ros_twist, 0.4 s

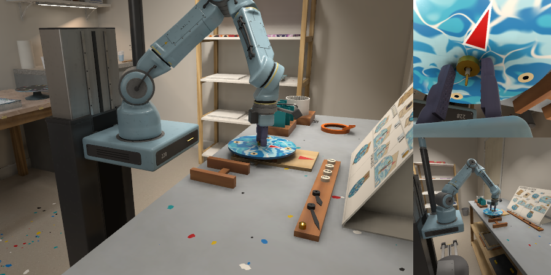R 502 -5 49, -1 0 -100, 56 -83 0, 33. Base. Camera 766 -926 364, -42 86 -30, 90 43 -1

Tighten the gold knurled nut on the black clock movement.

twist: {linear: {x: 0.016, y: 0.030, z: 0.001}, angular: {x: 0.00, y: -0.01, z: 2.13}}
gripper: {position: 0.033}
cmd_vel: {linear: {x: 0.000, y: 0.000}, angular: {z: 0.000}}
